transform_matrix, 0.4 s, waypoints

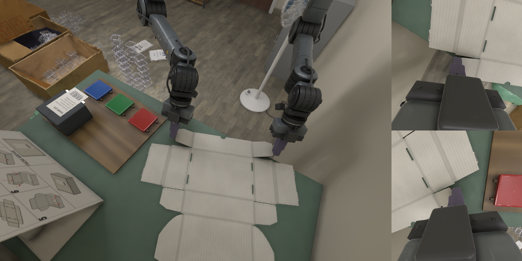R 445 -184 889, 36 -12 -93, -28 -96 1, 0. L 465 189 889, 37 0 -93, -4 -100 -1, 0. Base. Camera 770 -116 1457, -52 2 -85, -10 99 8
right matrix: 0.891 -0.280 0.358 0.445 -0.254 -0.960 -0.117 -0.184 0.376 0.013 -0.926 0.889; gripper: 0.000
left matrix: 0.927 -0.036 0.373 0.465 -0.037 -0.999 -0.003 0.189 0.373 -0.011 -0.928 0.889; gripper: 0.000
base: 0.000 0.000 0.000

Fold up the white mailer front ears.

right matrix: 0.919 -0.121 0.374 0.449 -0.114 -0.993 -0.042 -0.143 0.376 -0.004 -0.926 0.910
left matrix: 0.927 -0.042 0.372 0.462 -0.039 -0.999 -0.017 0.150 0.372 0.001 -0.928 0.909
